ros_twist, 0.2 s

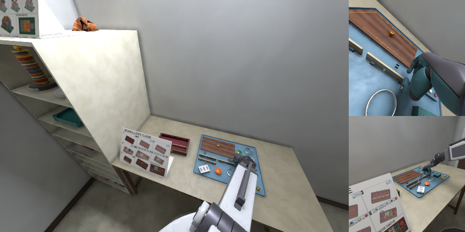R 421 -426 43, 0 0 -100, 85 -53 0, 1, tips 18 33 104, 18 63 105, 6 36 87, -8 31 78, -18 32 70. Base. Camera 37 151 934, 76 -17 -63, -22 -98 0

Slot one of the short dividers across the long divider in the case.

twist: {linear: {x: 0.002, y: 0.003, z: 0.000}, angular: {x: 0.00, y: 0.00, z: 0.00}}
gripper: {position: 0.002}
thumb: {thumb_x: 0.000, thumb_y: 0.000, thumb_z: 0.000}
index: {index_x: 0.000, index_y: 0.000, index_z: 0.000}
middle: {middle_x: 0.000, middle_y: 0.000, middle_z: 0.000}
ring: {ring_x: 0.000, ring_y: 0.000, ring_z: 0.000}
little: {little_x: 0.000, little_y: 0.000, little_z: 0.000}
cmd_vel: {linear: {x: 0.000, y: 0.000}, angular: {z: 0.00}}
